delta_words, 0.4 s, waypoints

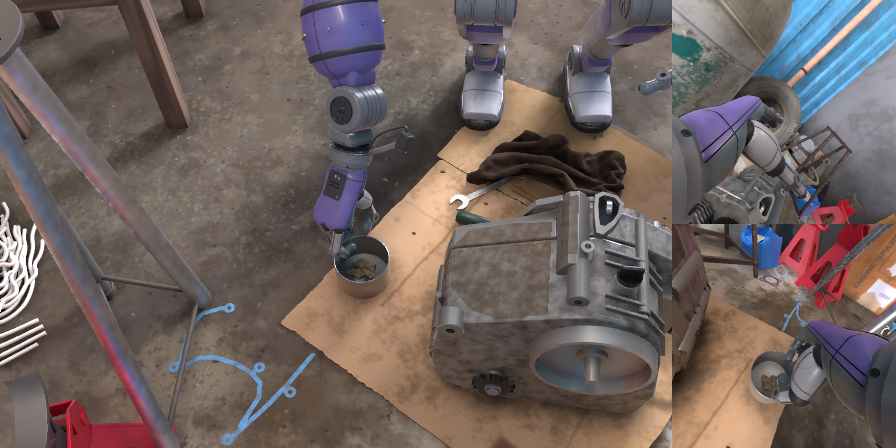R -64 1016 681, 21 97 -6, -62 9 -78, 12, tips 17 28 106, 17 66 108, 7 44 74, -10 40 66. L 343 689 619, -76 9 -64, -64 11 76, 96, tips 15 12 123, 21 -106 124, 4 -106 125, -13 -107 122. Camera 1110, -8 81 58, 100 10 0

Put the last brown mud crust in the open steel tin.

R left 5 up 92 away 4 tipnear 8 ccw 1 tipright 7 open 26t497482508i497518508m500500500r500500499 L right 0
